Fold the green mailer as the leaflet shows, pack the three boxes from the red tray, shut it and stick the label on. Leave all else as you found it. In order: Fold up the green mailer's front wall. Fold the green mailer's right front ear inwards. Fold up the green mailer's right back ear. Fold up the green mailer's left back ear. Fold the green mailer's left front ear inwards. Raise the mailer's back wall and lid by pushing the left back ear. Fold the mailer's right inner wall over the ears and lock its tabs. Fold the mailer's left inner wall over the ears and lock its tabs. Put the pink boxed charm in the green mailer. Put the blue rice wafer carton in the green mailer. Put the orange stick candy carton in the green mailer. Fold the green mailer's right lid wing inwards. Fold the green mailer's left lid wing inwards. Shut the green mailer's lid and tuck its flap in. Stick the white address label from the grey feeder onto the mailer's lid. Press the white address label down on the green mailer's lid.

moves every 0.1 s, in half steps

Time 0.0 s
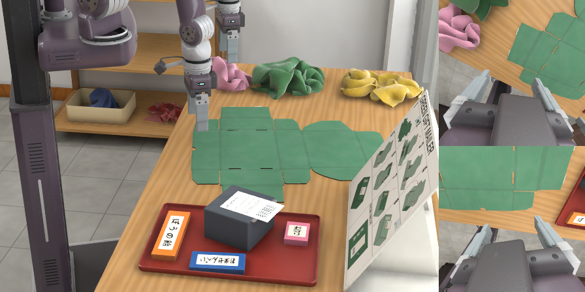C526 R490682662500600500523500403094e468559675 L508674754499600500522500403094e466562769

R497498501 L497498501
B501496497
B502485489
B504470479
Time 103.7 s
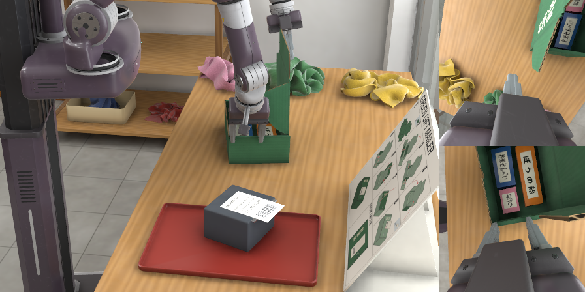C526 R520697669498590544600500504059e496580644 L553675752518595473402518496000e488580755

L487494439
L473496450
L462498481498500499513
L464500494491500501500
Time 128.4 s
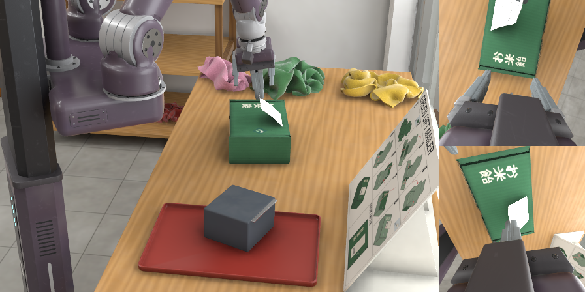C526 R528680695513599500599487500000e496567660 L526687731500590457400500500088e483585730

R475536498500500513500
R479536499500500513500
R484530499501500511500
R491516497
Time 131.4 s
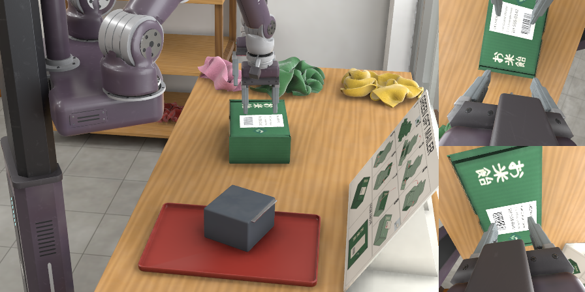C526 R530691695503600500600497500066e503578663 L526687731500591457400500500088e483585730

R503528499501500498500
R499518497500500494500
R499514497501500490500
R497508497500500494500
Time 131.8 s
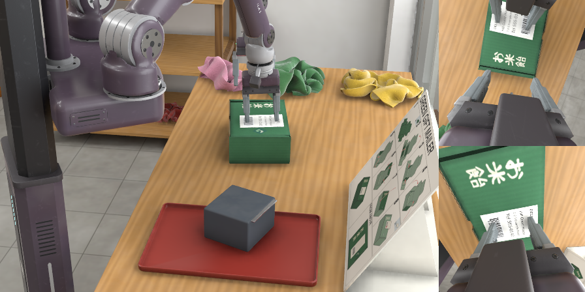C526 R531696696506600500600494500066e503581664 L526687731500591457400500500088e483585730

hold
R499508496499500508500
R499508496499500516500
R499506497501500511500
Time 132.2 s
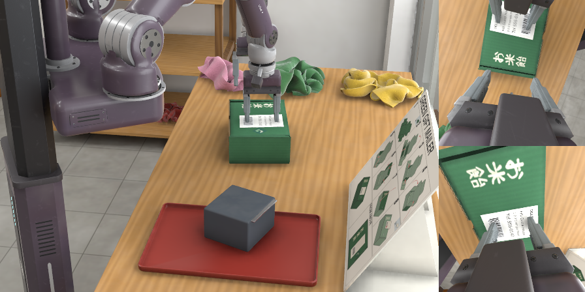C526 R531696696501600500600499500066e504582663 L526687731500590457400500500088e484586730

R499506497
R499498497499500497500
R497486497500500494460
R499480497499500496460
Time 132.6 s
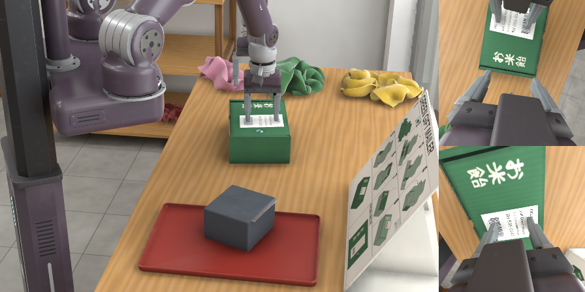C526 R531696696502600500600498500063e504581663 L526687731500590457400500500088e484586730

R497482497501500498460
R497494497500500500474
R499506497
R501512498
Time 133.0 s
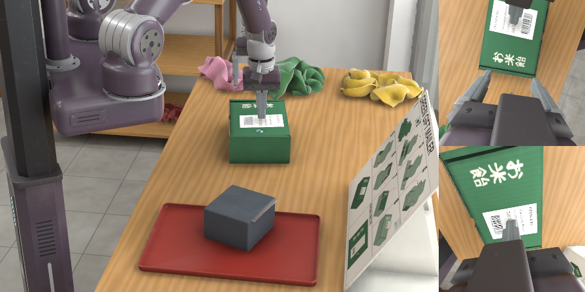C526 R531694695503600500600497500000e503580663 L526687731500591457400500500088e483585730

R499514497
R499512497
R499510497
R499508497
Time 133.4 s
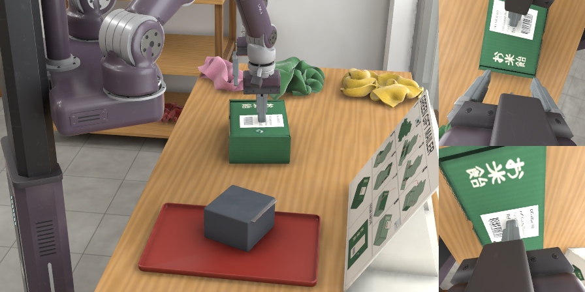C526 R531696695503600500600497500000e504582664 L526687731500591457400500500088e483585730

hold
hold
R494470492500502500540 L487486506506496502482
R487434483500506500540 L473472516509492503500
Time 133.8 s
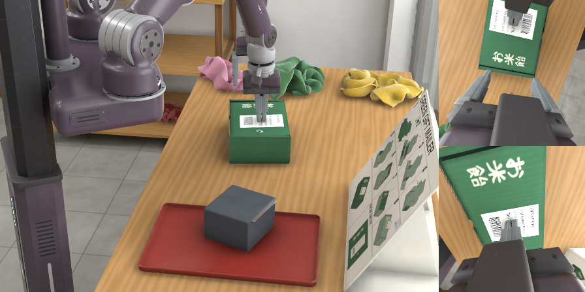C526 R530694695503600500600497500018e503580663 L525686732500591459400500499086e483584730

R472422465500518500540 L466464518511490504500
R457432447500532500530 L467464516511488504500
R450440436500540500500 L469466517513488505500
R449444432497542501500 L470468519513490505500
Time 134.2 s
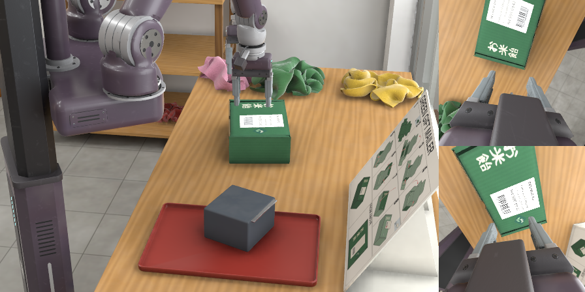C526 R523679685504600500598496480070e497564655 L518679736501594467401498490070e477574729

R452450435497538501500 L473470518511490504500
R460458444499532502500 L474472514509490505500
R471472461499522502500 L482480509
R482484477497512501500 L492490504504498501500
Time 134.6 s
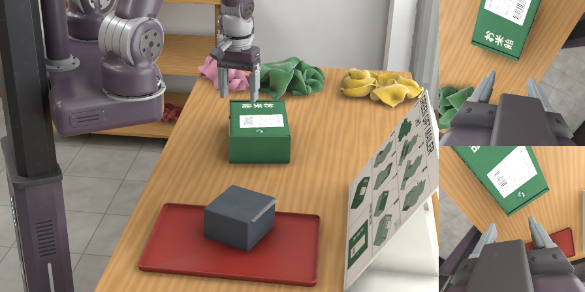C526 R515671674503600499591497458070e491553647 L513674739500596473402496483070e473568728

R491492489498506499500 L497496501
hold
R497498497
hold
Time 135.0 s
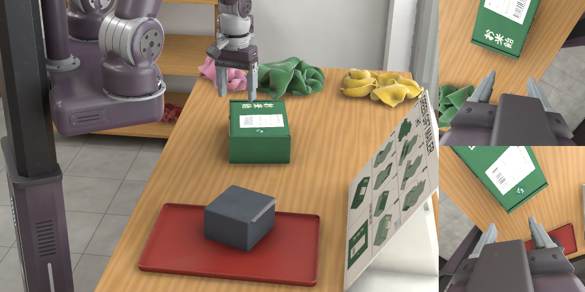C526 R514670673503600498589496455070e490552646 L513673740500597474402496483070e473568727

hold
R499498497
hold
hold
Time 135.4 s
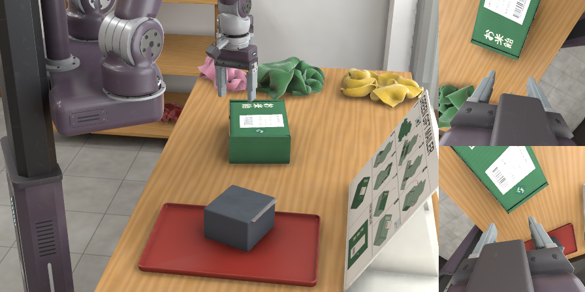C526 R514670673503600498589496455070e490552646 L513673740500597474402496483070e473568727

hold
hold
hold
hold
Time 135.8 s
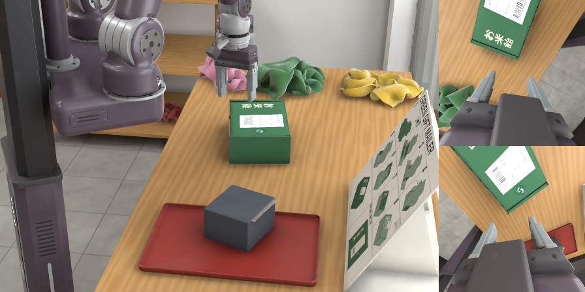C526 R514670673503600498589496455070e490552646 L513673740500597474402496483070e473568727

done
